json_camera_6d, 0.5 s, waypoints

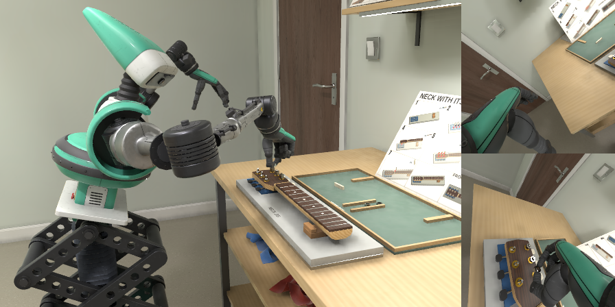R 128 40 1230, 6 97 25, 50 -25 83, 3, tips 18 34 106, 19 59 108, 7 45 65, -10 41 58, -22 41 52. L -73 -173 1542, 5 97 25, -96 11 -24, 96, tips 15 12 123, 21 -106 124, 4 -106 125, -13 -107 122, -28 -104 102. Base. Camera 432, -5 -97 -25
{"right": {"position": [0.128, 0.040, 1.230], "rotation": [-0.866, -0.077, 0.495, 0.497, -0.248, 0.831], "gripper": 0.003, "thumb": [0.018, 0.034, 0.106], "index": [0.019, 0.059, 0.108], "middle": [0.007, 0.045, 0.065], "ring": [-0.010, 0.041, 0.058], "little": [-0.022, 0.041, 0.052]}, "left": {"position": [-0.073, -0.173, 1.542], "rotation": [0.259, 0.228, -0.939, -0.965, 0.106, -0.240], "gripper": 0.096, "thumb": [0.015, 0.012, 0.123], "index": [0.021, -0.106, 0.124], "middle": [0.004, -0.106, 0.125], "ring": [-0.013, -0.107, 0.122], "little": [-0.028, -0.104, 0.102]}, "base": [0.000, 0.000, 0.000]}

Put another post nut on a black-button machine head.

{"right": {"position": [0.106, 0.060, 1.218], "rotation": [-0.765, -0.125, 0.632, 0.642, -0.219, 0.734], "gripper": 0.001, "thumb": [0.018, 0.036, 0.105], "index": [0.018, 0.055, 0.106], "middle": [0.007, 0.045, 0.065], "ring": [-0.010, 0.041, 0.058], "little": [-0.021, 0.041, 0.052]}, "left": {"position": [-0.073, -0.173, 1.542], "rotation": [0.258, 0.226, -0.939, -0.965, 0.107, -0.239], "gripper": 0.096, "thumb": [0.015, 0.012, 0.123], "index": [0.021, -0.106, 0.124], "middle": [0.004, -0.106, 0.125], "ring": [-0.013, -0.107, 0.122], "little": [-0.028, -0.104, 0.102]}, "base": [0.000, 0.000, 0.000]}
